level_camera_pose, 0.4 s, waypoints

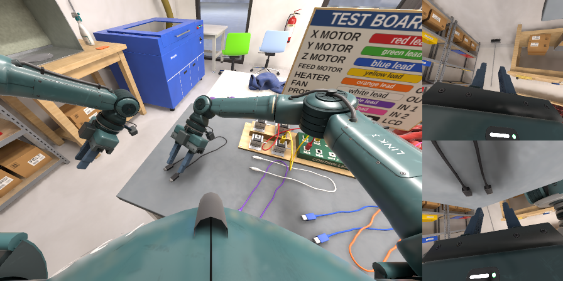R -115 403 267, -47 67 -57, 77 -1 -64, 43. L -370 344 243, -64 58 -51, 63 0 -78, 28. Base. Head 0 47. Camera 467, 0 73 68, 100 0 0
R471601317453567443577499436043 L407586311436558449563500422028 B500500500 E500500

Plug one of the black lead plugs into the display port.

R469610316453567443576499435028 L408586311 E501500
